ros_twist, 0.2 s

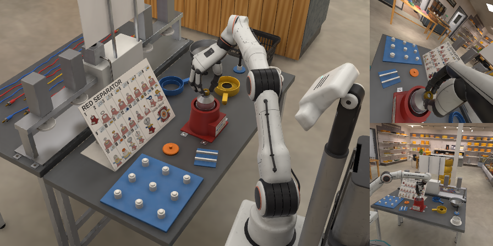R 474 -495 970, 2 2 -100, 73 68 2, 22, tips 21 40 176, 34 82 178, 9 84 177, -14 58 81, -31 58 74. Base. Camera -19 950 2086, 29 -71 -65, -93 -38 0

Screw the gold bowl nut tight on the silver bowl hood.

twist: {linear: {x: -0.004, y: 0.003, z: 0.000}, angular: {x: 0.02, y: -0.02, z: -1.26}}
gripper: {position: 0.007}
thumb: {thumb_x: 0.000, thumb_y: 0.000, thumb_z: 0.000}
index: {index_x: 0.000, index_y: 0.000, index_z: 0.000}
middle: {middle_x: 0.000, middle_y: 0.000, middle_z: 0.000}
ring: {ring_x: 0.002, ring_y: 0.008, ring_z: -0.006}
little: {little_x: -0.002, little_y: 0.005, little_z: -0.008}
cmd_vel: {linear: {x: 0.000, y: 0.000}, angular: {z: 0.00}}
